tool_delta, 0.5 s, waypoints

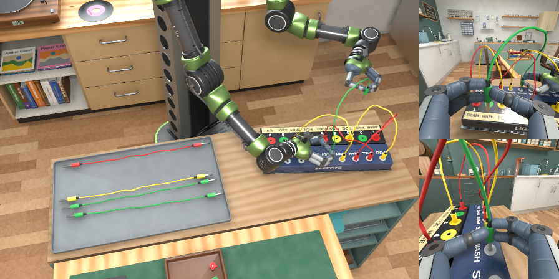R 421 1178 802, 99 14 -8, -7 -9 -99, 4, tips 0 -9 125, 12 11 130, -12 12 130. L 545 1074 988, 11 12 -99, -99 8 -10, 4, tips 0 8 125, 12 -12 130, -12 -13 130. Base. Camera 1269, 0 81 59, 100 0 0

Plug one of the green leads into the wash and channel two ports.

R487499502500500500496t500515489i500484489m500484490 L500500500500500500496t500483488i500516490m500516490 B500500500
